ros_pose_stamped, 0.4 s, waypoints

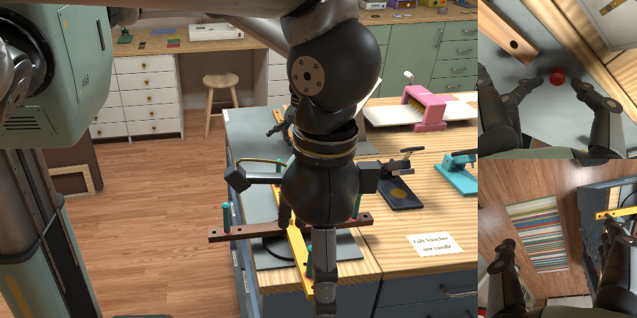R 483 -381 1204, 0 -1 -100, 0 100 -1, 126, tips 0 -75 145, 23 74 147, 0 74 147, -23 74 147. L 598 390 903, 0 1 -100, 73 -69 -1, 41, tips 0 30 145, 23 -101 131, 0 -29 146, -23 -103 129. Base. Camera 401 -687 1544, 0 84 -54, 100 -1 -2
right_pose: {position: {x: 0.4834, y: -0.3807, z: 1.2043}, orientation: {x: -0.001, y: 1.000, z: -0.005, w: 0.002}}
right_gripper: {position: 0.1261}
right_thumb: {thumb_x: 0.0000, thumb_y: -0.0753, thumb_z: 0.1451}
right_index: {index_x: 0.0230, index_y: 0.0737, index_z: 0.1467}
right_middle: {middle_x: 0.0000, middle_y: 0.0737, middle_z: 0.1467}
right_ring: {ring_x: -0.0230, ring_y: 0.0736, ring_z: 0.1467}
left_pose: {position: {x: 0.5977, y: 0.3902, z: 0.9034}, orientation: {x: -0.918, y: -0.396, z: -0.001, w: 0.005}}
left_gripper: {position: 0.0407}
left_thumb: {thumb_x: 0.0000, thumb_y: 0.0298, thumb_z: 0.1449}
left_index: {index_x: 0.0230, index_y: -0.1009, index_z: 0.1308}
left_middle: {middle_x: 0.0000, middle_y: -0.0286, middle_z: 0.1463}
left_ring: {ring_x: -0.0230, ring_y: -0.1025, ring_z: 0.1291}
base: {forward: 0.0000, left: 0.0000, turn_left: 0.000}

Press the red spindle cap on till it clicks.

right_pose: {position: {x: 0.4838, y: -0.3809, z: 1.2041}, orientation: {x: 0.000, y: 1.000, z: -0.001, w: 0.000}}
right_index: {index_x: 0.0230, index_y: 0.0736, index_z: 0.1468}
left_pose: {position: {x: 0.5976, y: 0.3906, z: 0.8932}, orientation: {x: -0.918, y: -0.396, z: 0.002, w: 0.005}}
left_gripper: {position: 0.0373}
left_thumb: {thumb_x: 0.0000, thumb_y: 0.0263, thumb_z: 0.1449}
left_index: {index_x: 0.0230, index_y: -0.1032, index_z: 0.1285}
left_middle: {middle_x: 0.0000, middle_y: -0.0261, middle_z: 0.1463}
left_ring: {ring_x: -0.0230, ring_y: -0.1028, ring_z: 0.1287}
base: {forward: -0.0002, left: 0.0002, turn_left: 0.000}
